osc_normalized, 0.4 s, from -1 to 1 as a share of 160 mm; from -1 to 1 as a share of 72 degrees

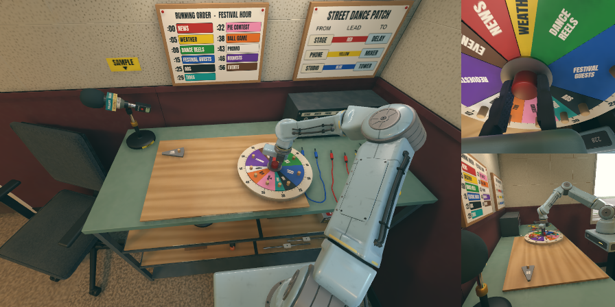R 576 -90 58, 0 1 -100, -45 -89 -1, 30. Camera 21 177 701, 71 -7 -71, -9 -100 0

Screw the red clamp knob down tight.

[-0.008, -0.020, 0.031, 0.000, 0.000, 0.003, -0.29]
